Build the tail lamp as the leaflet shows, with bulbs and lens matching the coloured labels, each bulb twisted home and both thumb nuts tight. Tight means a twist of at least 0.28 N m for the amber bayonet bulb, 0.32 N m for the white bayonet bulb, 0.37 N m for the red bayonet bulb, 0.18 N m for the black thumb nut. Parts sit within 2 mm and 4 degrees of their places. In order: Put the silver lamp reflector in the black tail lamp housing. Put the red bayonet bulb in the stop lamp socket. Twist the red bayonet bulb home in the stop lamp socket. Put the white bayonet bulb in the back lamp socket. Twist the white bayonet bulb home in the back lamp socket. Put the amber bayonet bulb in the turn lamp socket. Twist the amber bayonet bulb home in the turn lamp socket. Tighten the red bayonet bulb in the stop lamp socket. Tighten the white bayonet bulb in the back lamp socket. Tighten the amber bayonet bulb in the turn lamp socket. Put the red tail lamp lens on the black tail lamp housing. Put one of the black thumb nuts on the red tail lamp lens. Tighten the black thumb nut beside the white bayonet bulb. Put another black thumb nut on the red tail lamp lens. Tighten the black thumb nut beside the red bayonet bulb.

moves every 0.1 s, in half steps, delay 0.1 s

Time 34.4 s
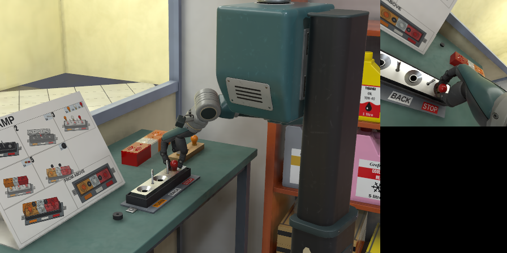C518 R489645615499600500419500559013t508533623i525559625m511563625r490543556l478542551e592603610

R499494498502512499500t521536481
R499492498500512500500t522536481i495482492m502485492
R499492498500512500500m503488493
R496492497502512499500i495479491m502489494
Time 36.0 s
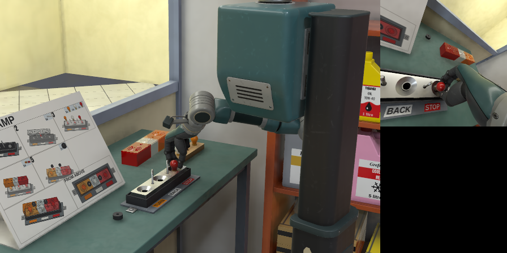C518 R491645617500600501441500581005t510537622i523563625m506551621r490543556l478542551e588609604

R501500497500500500500 B500500500
R499498498i499476491m500495498
Rt509532485m500494497
hold
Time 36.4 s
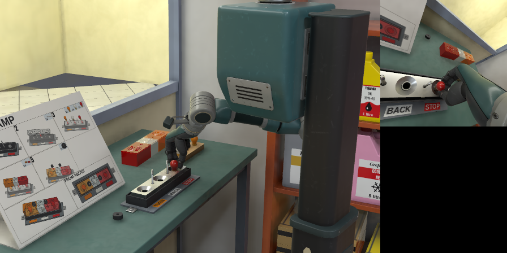C518 R491645617500600501442499581002t511538622i520563626m505548620r490543556l478542551e588609604

Rt508531485i500476490
R493496495500494500500t504516494i500488496m500497498
R487490489498488501500t500500499i499500500m499500500
R483488480498484501500t500497500i495503500m500501500
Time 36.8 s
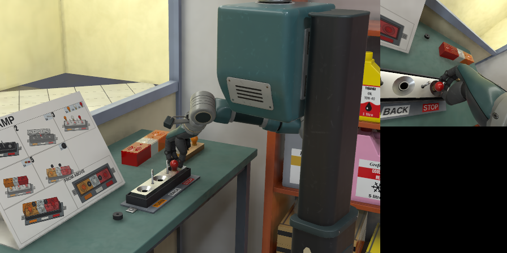C518 R492645618500600501440499580001t511538622i525561626m506548621r490543556l478542551e588609604

R486490482498486501500t502497500i497503500m500503500
R493492486498488501500t504499500i498503500
Rt503498500i499504500m500504500
R491494487498494501500t504491500i500509499m500516502r500499502l500499501
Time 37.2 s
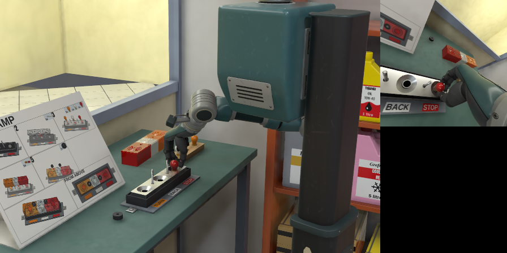C518 R491644617500600501434500575010t510533623i520565626m506550621r490543556l478542551e589608606

Rt506488501i502508499m500524503r500498506l501498505
Rt507488501i503504499m501526504r500499505l500499504
Rt504494501m501515502r500499503l500499503
Rt500500501m501501501r500498503l501498503
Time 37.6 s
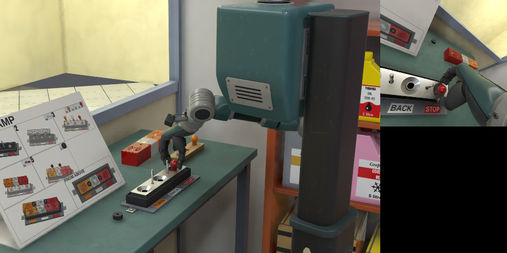C518 R489644615500600500433500574038t516521624i523573625m506575624r490541561l478540555e588607606

Rm500495501r500498504l501498503
Rr500499503
R504500498i500499500r500500502
Rm500499500r500501501l500501501
